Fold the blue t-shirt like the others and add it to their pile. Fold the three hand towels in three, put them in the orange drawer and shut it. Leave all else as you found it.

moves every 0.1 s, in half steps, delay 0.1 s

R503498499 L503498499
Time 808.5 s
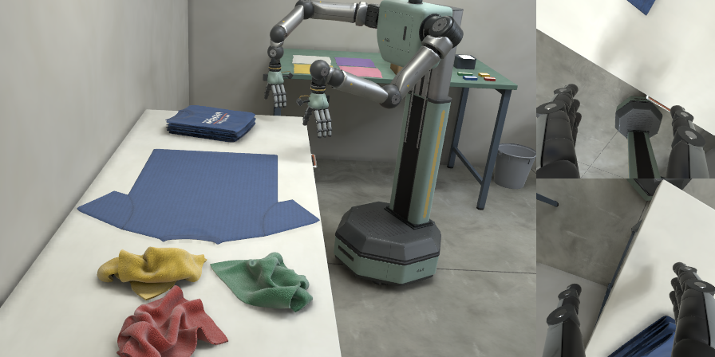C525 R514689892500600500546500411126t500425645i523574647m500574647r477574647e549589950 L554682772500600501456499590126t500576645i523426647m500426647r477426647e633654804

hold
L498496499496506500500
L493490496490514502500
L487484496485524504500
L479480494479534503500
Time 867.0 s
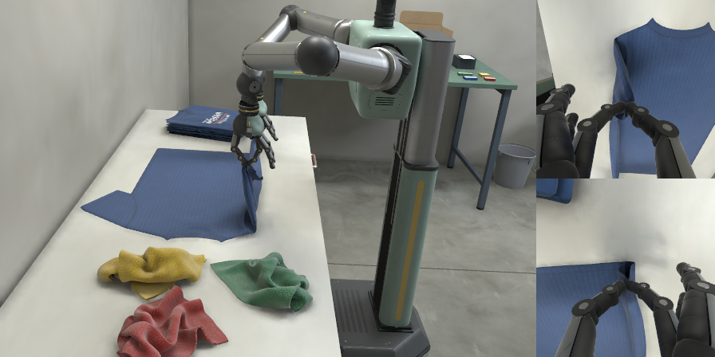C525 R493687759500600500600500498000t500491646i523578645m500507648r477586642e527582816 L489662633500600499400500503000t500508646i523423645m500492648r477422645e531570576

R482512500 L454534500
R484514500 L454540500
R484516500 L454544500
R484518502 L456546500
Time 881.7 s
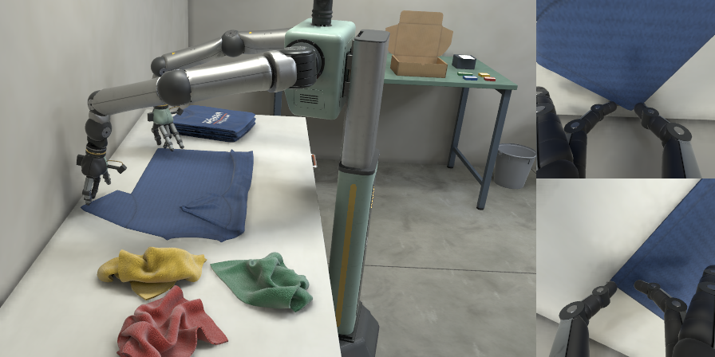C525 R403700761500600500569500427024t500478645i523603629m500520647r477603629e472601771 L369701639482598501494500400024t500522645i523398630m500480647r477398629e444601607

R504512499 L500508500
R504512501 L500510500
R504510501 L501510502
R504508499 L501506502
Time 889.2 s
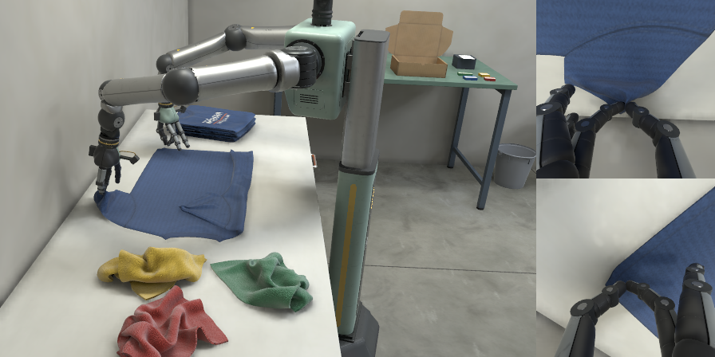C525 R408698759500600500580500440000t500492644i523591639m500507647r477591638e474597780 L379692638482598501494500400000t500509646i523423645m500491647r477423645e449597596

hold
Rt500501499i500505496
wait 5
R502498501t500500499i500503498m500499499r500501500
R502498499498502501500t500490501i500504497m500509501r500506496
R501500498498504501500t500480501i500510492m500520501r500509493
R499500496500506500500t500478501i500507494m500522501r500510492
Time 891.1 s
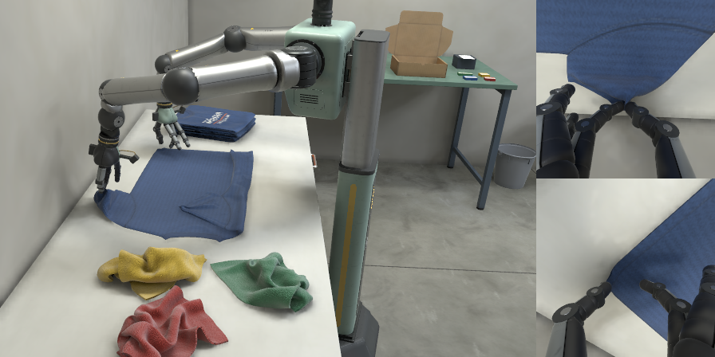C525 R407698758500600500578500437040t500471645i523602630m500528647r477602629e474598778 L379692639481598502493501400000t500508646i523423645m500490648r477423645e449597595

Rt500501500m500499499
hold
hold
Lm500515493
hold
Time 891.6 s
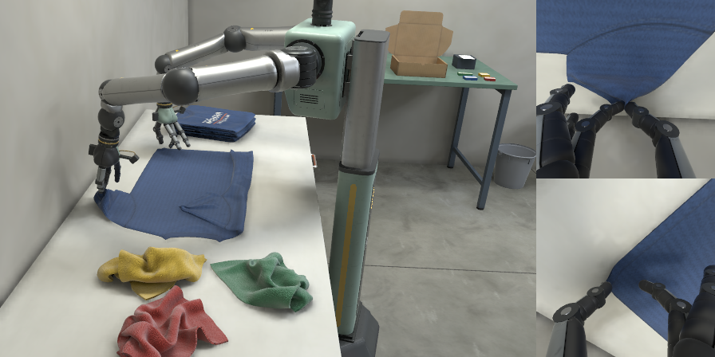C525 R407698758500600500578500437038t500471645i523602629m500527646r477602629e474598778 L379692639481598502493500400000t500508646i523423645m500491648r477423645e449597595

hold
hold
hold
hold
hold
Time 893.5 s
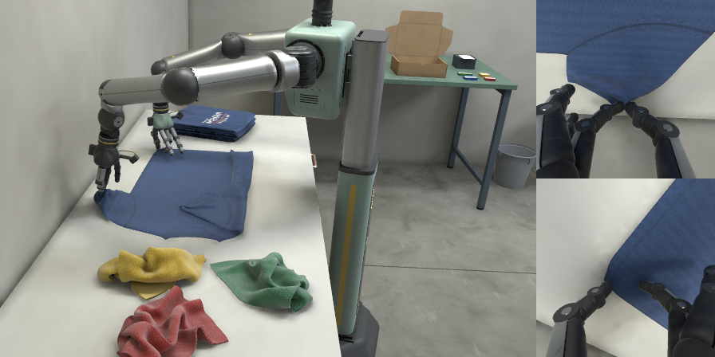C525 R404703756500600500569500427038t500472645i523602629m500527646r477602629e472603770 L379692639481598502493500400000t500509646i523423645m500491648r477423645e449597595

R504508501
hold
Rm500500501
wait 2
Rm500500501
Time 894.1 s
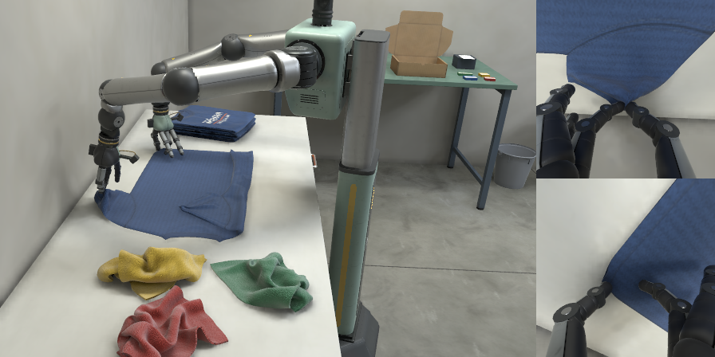C525 R404704756500600500569500427037t500472645i523602629m500526647r477602629e472604768 L379692639481598502493501400000t500509646i523423645m500491647r477423645e449597596

hold
hold
Rt500501500
hold
hold
Rm500501501
hold
hold
hold
Rm500501502
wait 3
Rm500501501
hold
hold
Rm500501500
Rt500503500m500495500
R506504500t500505500m500494499
R508504500
R506504500t500505500m500495500
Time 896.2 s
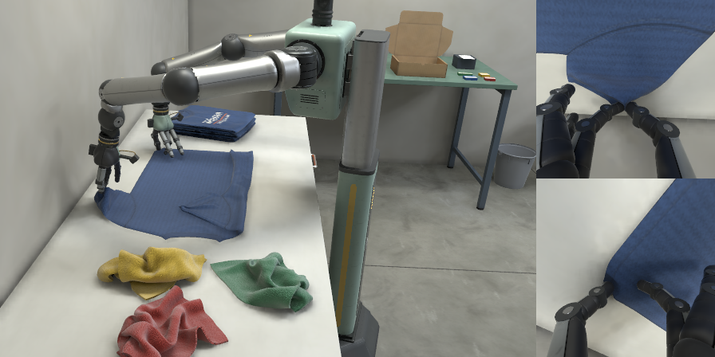C525 R404704755500600500569500427031t500475645i523602629m500523646r477602629e472604768 L379692639481598502493501400000t500509646i523423645m500491647r477423645e449597596

R506502500500500500500t500505500m500496500
hold
R506502500t500504500m500496500
R506502500t500504500
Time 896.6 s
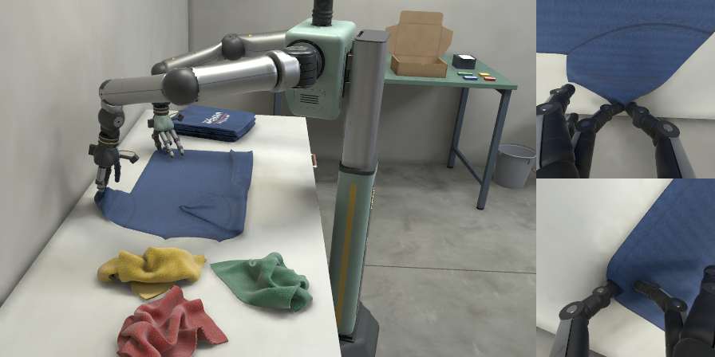C525 R404704755500600500569500427023t500480645i523602629m500520646r477602629e472604769 L379692639481598502493501400000t500509646i523423645m500491647r477423645e449597596

R508502500t500504500m500496500
Rt500504500
R506502500t500504500m500496500
R506502500t500504501
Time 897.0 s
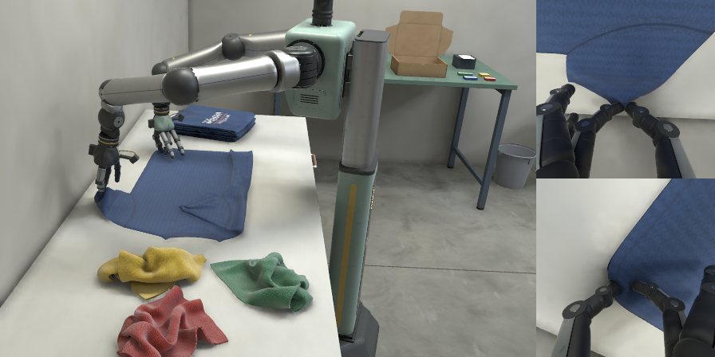C525 R405704754500600500569500427016t500484645i523602629m500517646r477602629e472604770 L379692639481598502493501400000t500509646i523423645m500491647r477423645e449597596

Rt500504501m500497501
R506502500t500504500m500497500
Rt500505500m500496500
Rt500505500m500495500
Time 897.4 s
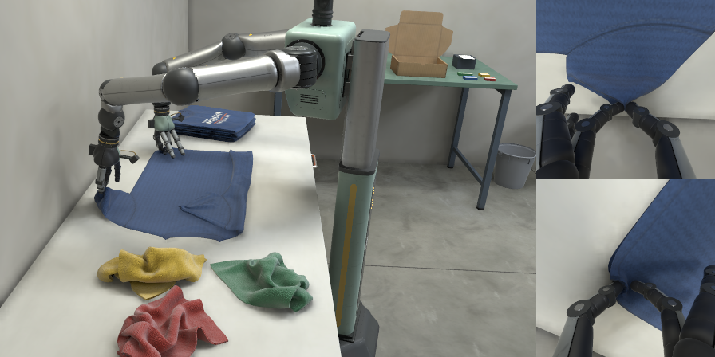C525 R405704754500600500569500427009t500488645i523602629m500514646r477602629e472604770 L379692639481598502493501400000t500509646i523423645m500491647r477423645e449597596

Rt500505500
Rt500505500m500496500
Rt500505500m500495500
Rt500505500m500495500
Rm500499500
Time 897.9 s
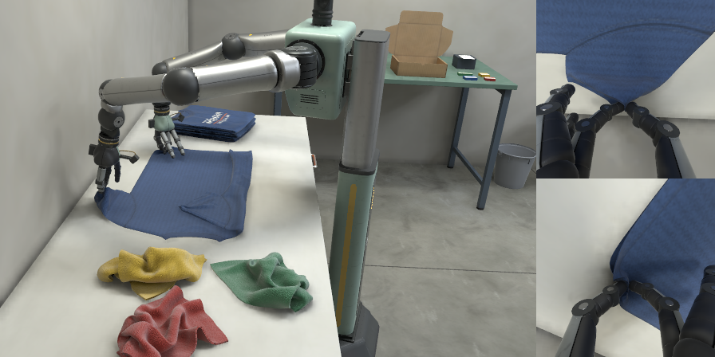C525 R405704754500600500569500427001t500493645i523602629m500512647r477602629e472604770 L379692639481598502493501400000t500509646i523423645m500491647r477423645e449597596

Rt500511495i500498502m500483493r500498502
Rt500521488i500494505m500469482r500494505
Rt500527482m500459473
Ri500494505m500460473r500494505
Ri500494505r500494505
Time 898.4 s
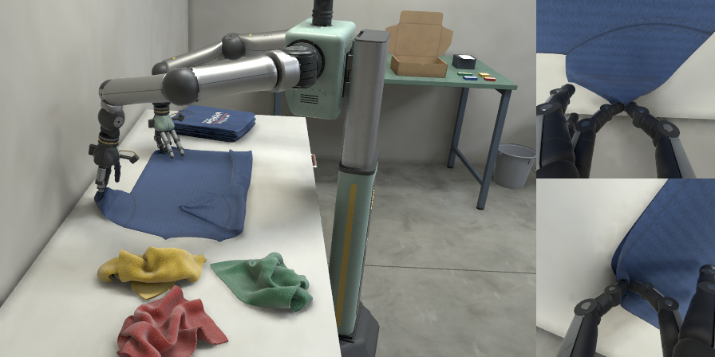C525 R405704754500600500569500427000t500495645i523598633m500511647r477598633e472604770 L379692639481598502493500400000t500509646i523423645m500491647r477423645e449597596

Ri500493505m500460474r500493505
Rr500493505
Ri500495503r500494504
Ri500494503r500494504
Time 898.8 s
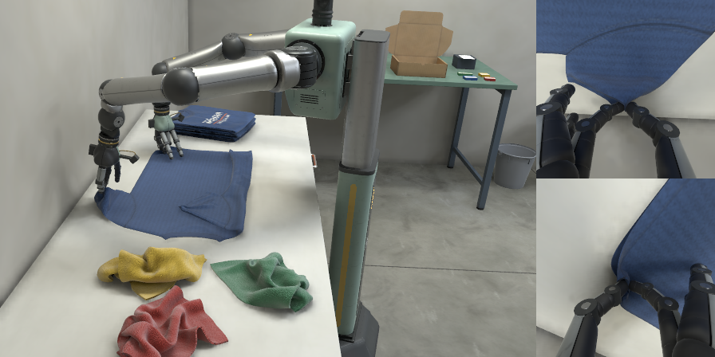C525 R405704754500600500569500427000t500495645i523590639m500511646r477590639e472604770 L379692639481598502493501400000t500509646i523423645m500491647r477423645e449597596

Ri500494504
Ri500494504
Ri500494503
Ri500499501
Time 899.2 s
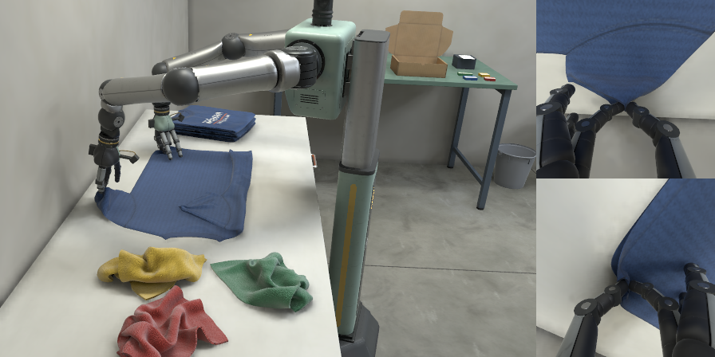C525 R405704754500600500569500427000t500495645i523585642m500511646r477585642e472604770 L379692639481598502493501400000t500509646i523423645m500491647r477423645e449597596

hold
Ri500500499
Ri500503498
hold
Ri500499500
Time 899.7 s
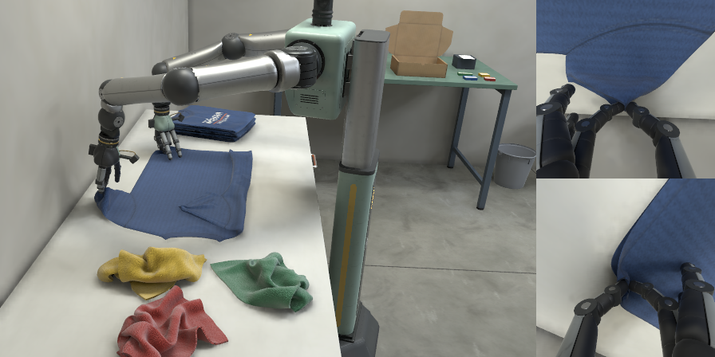C525 R405704754500600500569500427000t500495645i523582644m500511646r477585642e472604770 L379692639481598502493501400000t500509646i523423645m500491647r477423645e449597596

Ri500498501
hold
Ri500497501
Ri500498501
Ri500498501
Ri500497501
Ri500498501
hold
Ri500499500
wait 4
R509500502500496500500 L508492500
R511498503500494500500 L515484500
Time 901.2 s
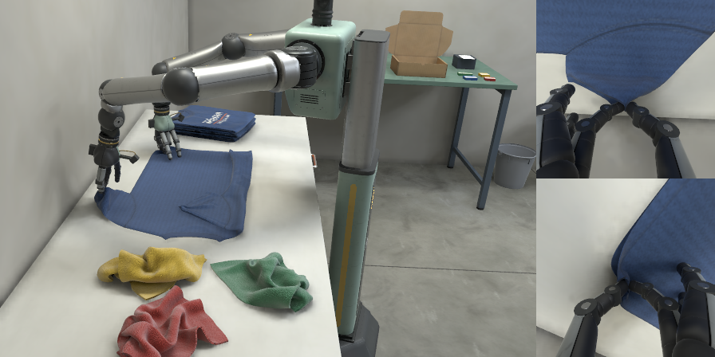C525 R405704754500600500569500427000t500495645i523578645m500511646r477585642e472604770 L379692639481598502493501400000t500509646i523423645m500491647r477423645e449597596

R511494503500490500500 L523476500499500498500
R513488502500488500500 L529472500499502498500
R518482503500484500500 L537466500499502498500
R520480505500482500500 L541460499499502498500
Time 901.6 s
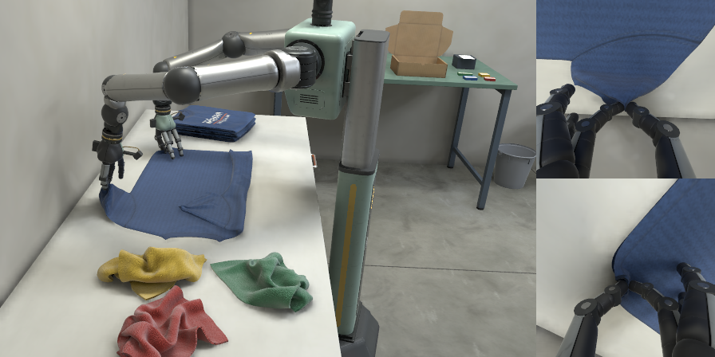C525 R406703754500600500573500432000t500495645i523578645m500511646r477585642e473602773 L383688638482598502493500400000t500509646i523423645m500491647r477423645e451595592

R520478505500480500500 L546456499499504496500
R522480504500478500500 L548456499t500489495m500515493
R521480502500478500500 L546458499497502497500
R522480504500480500500 L548460499497502497500t500490496m500514494
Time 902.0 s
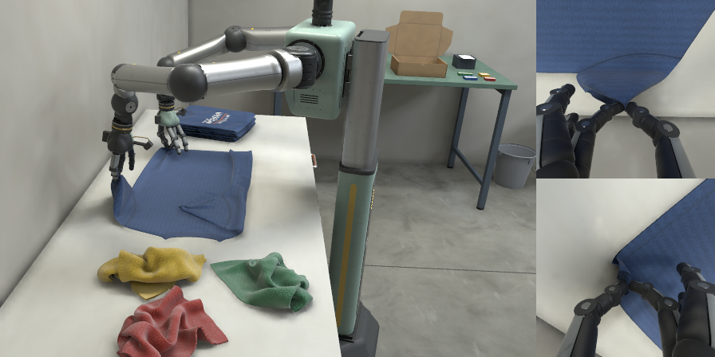C525 R410699755500600500583501444000t500495645i523578645m500511646r477585642e474598779 L392679638484599501491500400000t500509646i523423645m500491647r477423645e455592586

R524480504498480499500 L548460501499504496500t500488495m500516493
R524480504498478499500 L548462501499504496500t500490495m500514494e512426492
R524480504500476500500 L546458499499504496500t500488495m500516493e513410496
R528480504500476500500 L549452498499504496500t500487494m500519491e520430490
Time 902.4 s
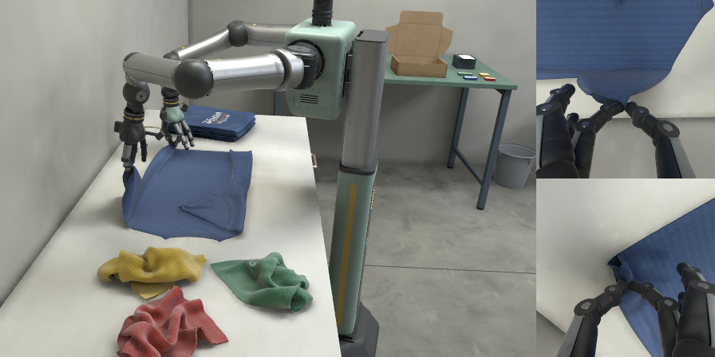C525 R415694755500600500592500460000t500495645i523578645m500511646r477585642e476593786 L402670637486599500488498401000t500509646i523423645m500491647r477423645e459580582

R531478506500476500500 L552456500499506496500t500488495m500516493e521462486
R528478504500476500500 L548460501499506498500t500490495i500500501m500514494e520468488
R526482505500478500500 L546464499499504496500e518474489
R526484503500478500500 L546468499499504496500
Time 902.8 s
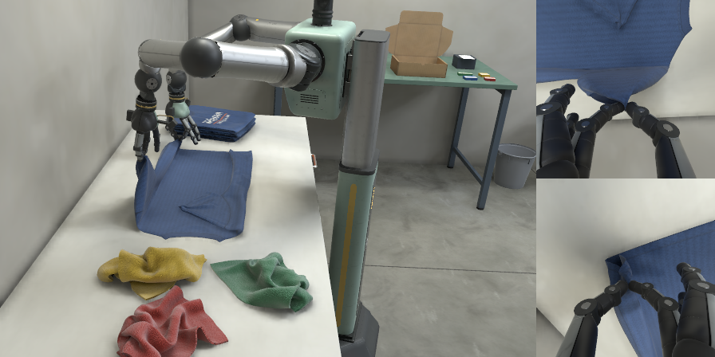C525 R420691756500600500597500475000t500495645i523578645m500511646r477585642e479589791 L412662637487599500484498401000t500509646i523423645m500491647r477423645e464573579

R526488503500476500500 L546474501499506498500t500490496e516488489
R524492504500476500500 L546484501499506498500e516488489
R521496502500480500500 L546494501499504496500e510492493
R520502503499484498500 L546506501499504496500e508504491
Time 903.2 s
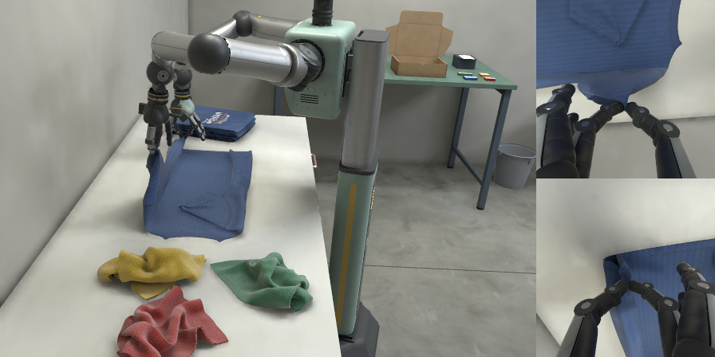C525 R425688756499600500600501492000t500495645i523578645m500511646r477585642e481586795 L421656636489599500480498402000t500509646i523423646m500491647r477423645e468571576

R516504504499486498500 L544516500499504496500e507508490
R515506502500486500500 L544526500499504496500
R515508502500486500500 L544532500499504498500
R516510504500486500500 L546538501501504498500
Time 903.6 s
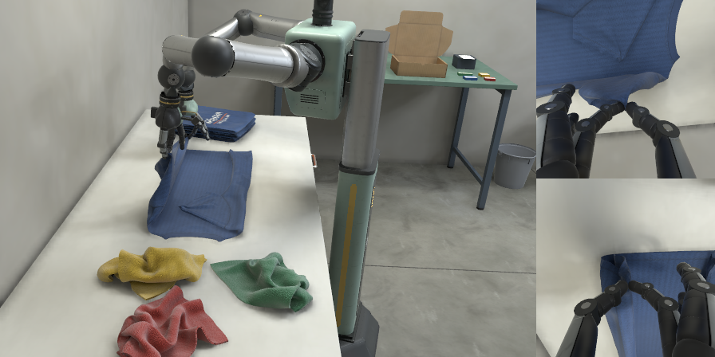C525 R428689757500600500600500504000t500495645i523578645m500511646r477585642e482585797 L430660636492600500477498403000t500509646i523423646m500491647r477423645e470572573

R515512502500486500500 L546540501501504498500
R515512502500486500500 L546542499499504496500
R515512502498486501500 L544542500499504496500
R515512502498486501500 L542542501499504498500
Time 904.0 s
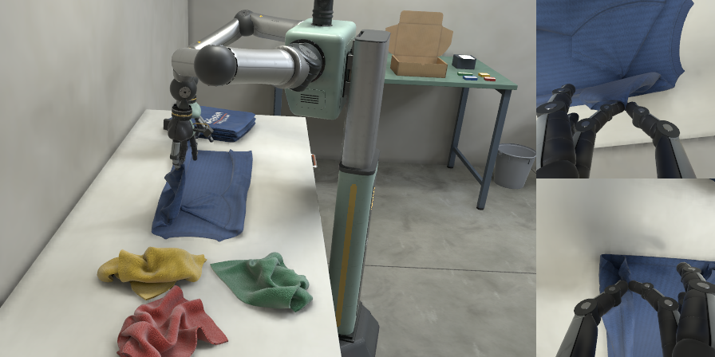C525 R431692757500600500599500514000t500495645i523578645m500511646r477585642e482586798 L440669635494600500474498403000t500509646i523423646m500491647r477423645e472577571

R515510502500486500500 L544540500499504498500
R513510502500486500500 L546536499499504498500
R513510502500486500500 L546536499501506498500
R515510502500486500500 L544536500501506498500
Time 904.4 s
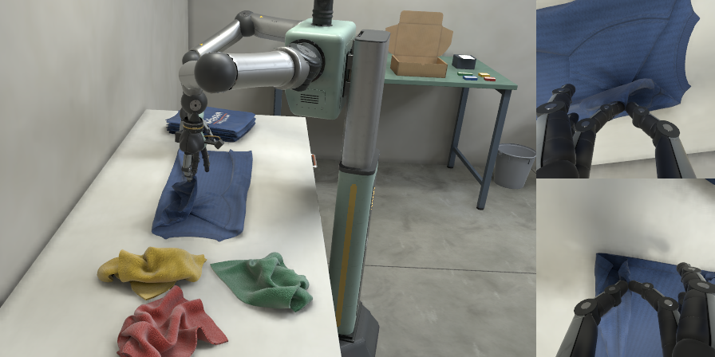C525 R434695757500600500597500525000t500495645i523578645m500511646r477585642e483587799 L449678635495600500472499404000t500509646i523423646m500491647r477423645e472581570

R515510502501488502500 L544534500499504498500
R515510502501488502500 L544534500499504498500
R515510502500486500500 L544536500499504498500e499528498
R513510501500486500500 L542538501499504498500e499530498
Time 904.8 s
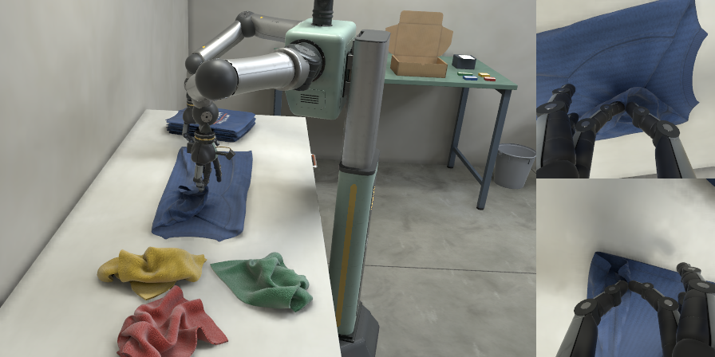C525 R436697757499600500594500534000t500495645i523578645m500511646r477585642e484588800 L458686635497600500468499405000t500509646i523423646m500491647r477423645e473585569

R513510501500488500500e499500498 L541536499499504498500e499528498
R513510501500488500500e499500498 L537532500499504498500e502524499
R511508501500490500500e499500498 L534528501499504498500e500524500
R509506502500492500500 L529524500499504498500e499520498
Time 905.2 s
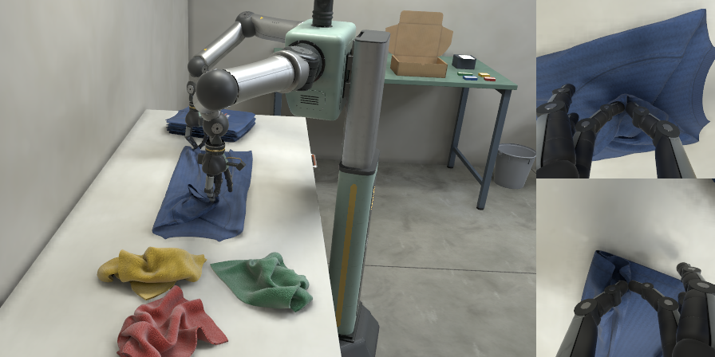C525 R439700757500600500590500543000t500495645i523578645m500511646r477585642e484588800 L466694635499600500465500406000t500509646i523423646m500491647r477423645e473592568

R507504502500494500500 L521518500
R506502500500496500500 L515512500
L509506502
R502500501
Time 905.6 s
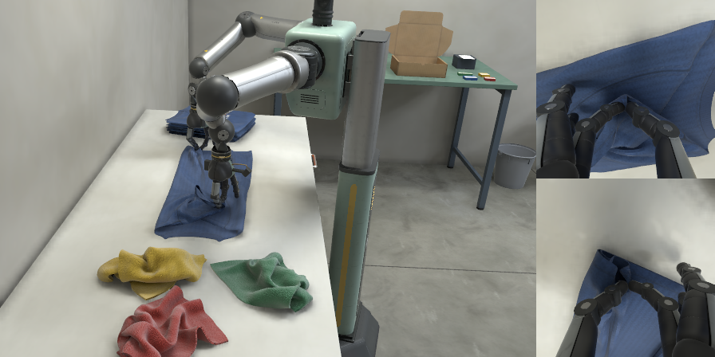C525 R440701757500600500588500547000t500495645i523578645m500511646r477585642e484588800 L471699634500600500463500407000t500509646i523423646m500491647r477423645e473595568

hold
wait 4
R501498502
hold
hold
